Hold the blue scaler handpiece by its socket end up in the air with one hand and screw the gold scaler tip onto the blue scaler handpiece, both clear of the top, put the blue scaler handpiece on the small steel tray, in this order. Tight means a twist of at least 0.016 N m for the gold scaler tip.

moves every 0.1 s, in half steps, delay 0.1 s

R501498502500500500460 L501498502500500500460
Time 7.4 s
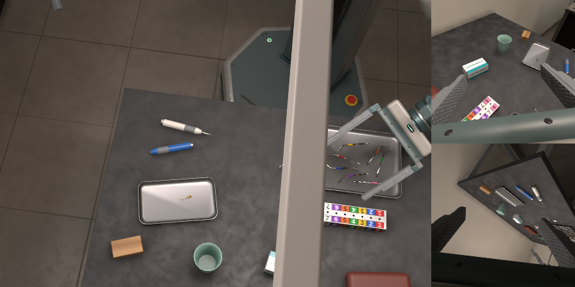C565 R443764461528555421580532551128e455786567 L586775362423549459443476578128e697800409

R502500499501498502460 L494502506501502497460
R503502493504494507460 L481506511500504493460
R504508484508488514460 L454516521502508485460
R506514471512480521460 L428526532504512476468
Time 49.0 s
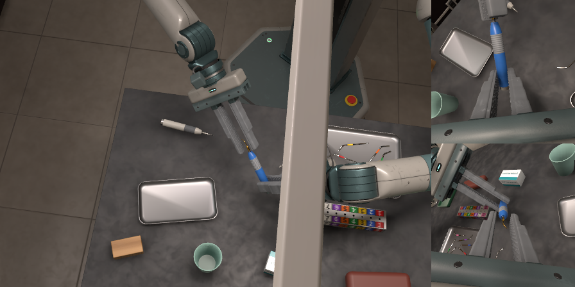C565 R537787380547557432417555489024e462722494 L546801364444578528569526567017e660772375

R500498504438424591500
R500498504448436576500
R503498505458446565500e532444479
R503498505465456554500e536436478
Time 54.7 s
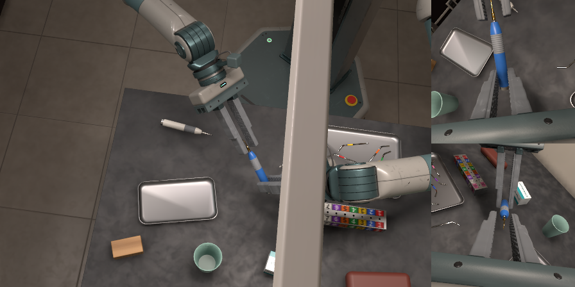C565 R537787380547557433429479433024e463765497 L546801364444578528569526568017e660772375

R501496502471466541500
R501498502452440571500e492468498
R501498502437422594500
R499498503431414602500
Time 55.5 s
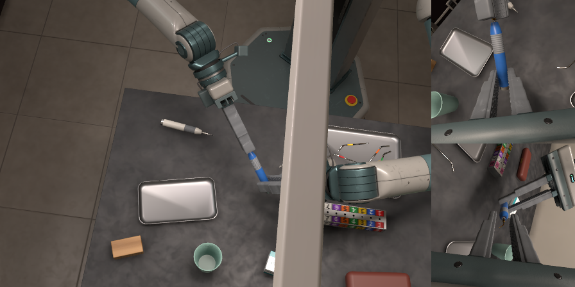C565 R537787380546558432518419444024e461756497 L546801364444578528569526567017e660772375

R500498504427410607500
R500496504427410607500
R500498504428410606500e497448495
R499498503428410606500
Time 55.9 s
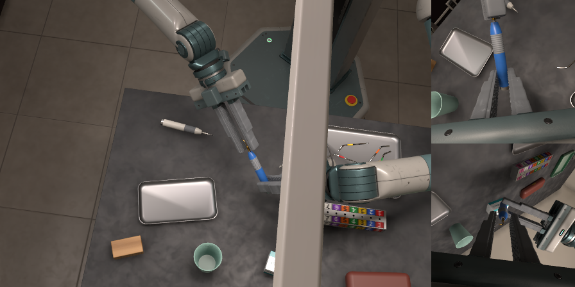C565 R537787380546557432581441506024e459747497 L546801364444578528569526567017e660772375

R499498503428410609500
R502498503428410609500
R502498503427410607500e504452491
R502496503428410606500
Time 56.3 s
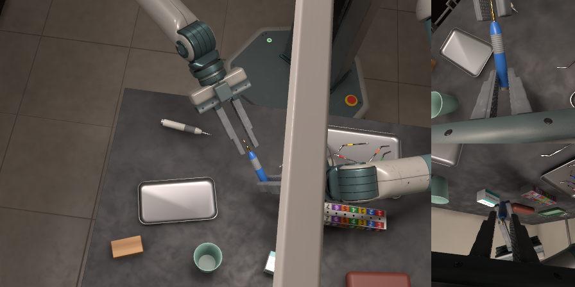C565 R537787380546557432585495553024e459742497 L546801364444578528569526567017e660773375

R499498503428410606500
R499498503428410609500
R500498504428410609500
R500498504428410609500e510454489
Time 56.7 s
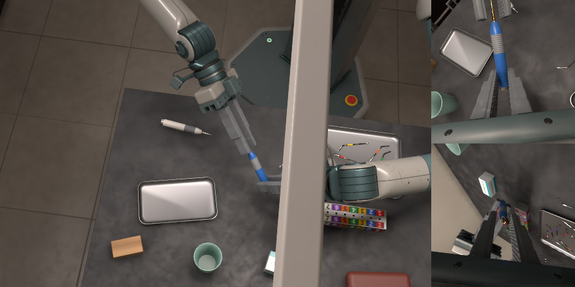C565 R537787380546557432537558573024e460734496 L546801364444578528569526567017e660772375

R500498504428410606500
R500498504428410606500
R500496504428410606500e513452490
R500498504428410609500
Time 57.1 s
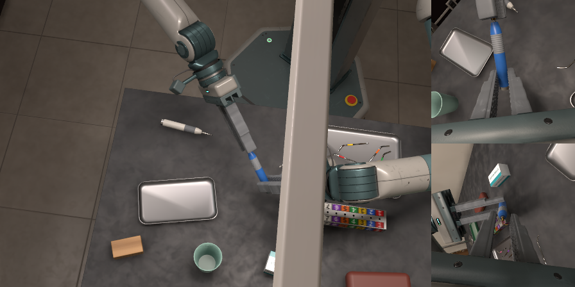C565 R537787380547557432465582545024e461727495 L546801364444578528569526567017e660773375

R500498504428410609500
R502498503428410609500
R502498503427410607500e520454486
R500498504429414603500
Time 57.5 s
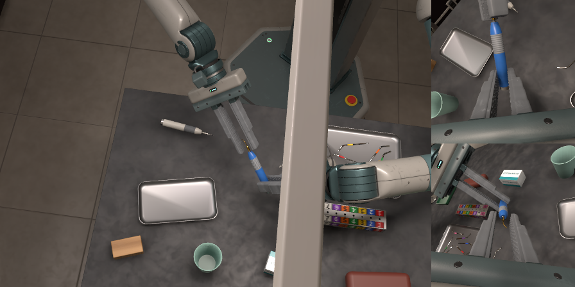C565 R537787380546557432416552486024e463720494 L546801364444578528569526567017e660772375

R500498504436422595500
R503498505442428586500e533438480
R502498503453442570500e547418474
R500498504469462546500
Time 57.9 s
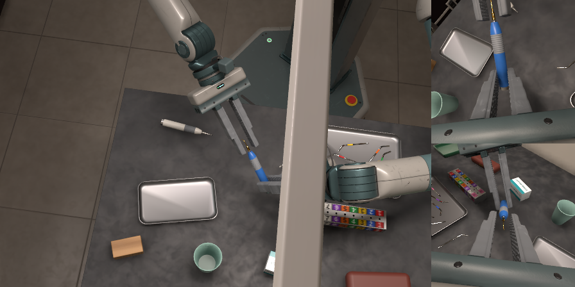C565 R537787380547557432422491438024e467709491 L546801364444578528569526567017e660772375

hold
hold
hold
hold
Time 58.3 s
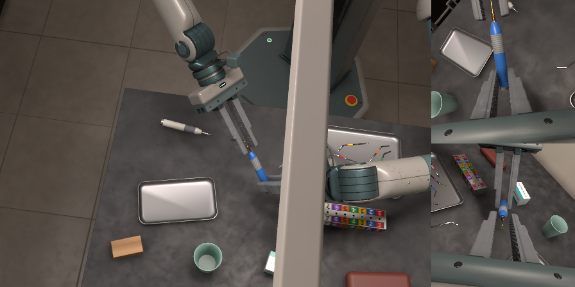C565 R537787380546557432429479433024e470704490 L546801364444578528569526567017e660773375

hold
hold
hold
R506498506
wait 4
R503500505500500500476
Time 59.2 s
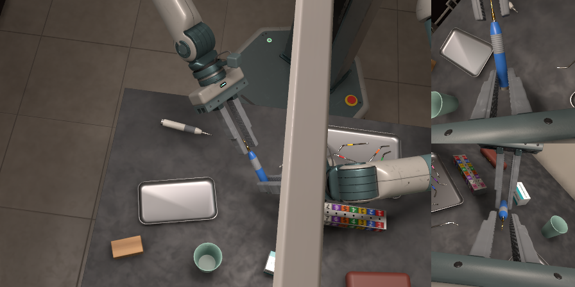C565 R537787380546557432429479433024e470704490 L546801364444578528569526567017e660773375

Re501506497
Re501506497
Re499508498
R503498505510512485500e485528507
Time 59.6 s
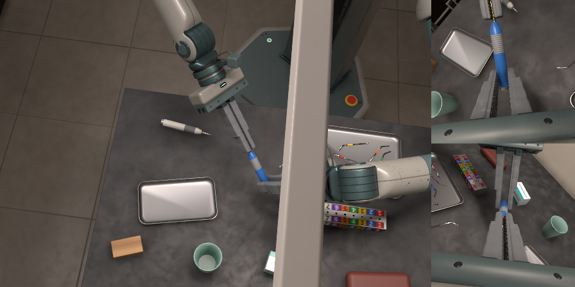C565 R537787379546557433429479433004e471704489 L546801364444578528569526568017e660773375

R504500507530538456500e468560512
R504500507549562426500e454590521
R503500505563578406500e457594519
R503500505566586397500
